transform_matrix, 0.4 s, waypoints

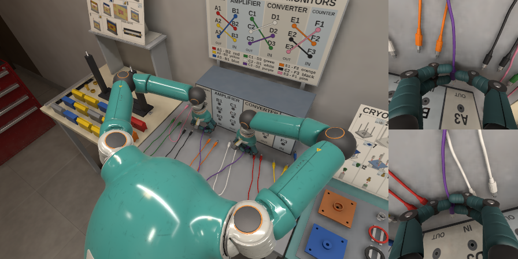R 492 -40 11, 13 7 -99, 20 97 10, 0, tips 0 -12 131, 12 1 130, -12 8 130. L 487 170 36, 12 0 -99, -24 97 -3, 4, tips 0 11 130, 12 -9 131, -12 -11 131. Base. Camera -114 -277 868, 51 44 -74, 56 -82 -10
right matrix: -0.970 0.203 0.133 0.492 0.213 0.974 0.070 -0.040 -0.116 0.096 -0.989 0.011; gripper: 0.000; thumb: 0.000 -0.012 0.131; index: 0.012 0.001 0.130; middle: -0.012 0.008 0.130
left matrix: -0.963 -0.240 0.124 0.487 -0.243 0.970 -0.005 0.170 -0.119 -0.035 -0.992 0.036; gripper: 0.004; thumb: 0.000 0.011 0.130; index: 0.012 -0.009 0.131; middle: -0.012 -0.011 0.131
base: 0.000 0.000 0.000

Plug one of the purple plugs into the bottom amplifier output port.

right matrix: -0.966 0.220 0.135 0.495 0.231 0.970 0.076 -0.039 -0.114 0.105 -0.988 0.004; gripper: 0.009; thumb: 0.000 -0.017 0.130; index: 0.012 0.016 0.130; middle: -0.012 0.016 0.130
left gripper: 0.000; thumb: 0.000 -0.003 0.119; index: 0.012 0.000 0.126; middle: -0.012 0.000 0.124
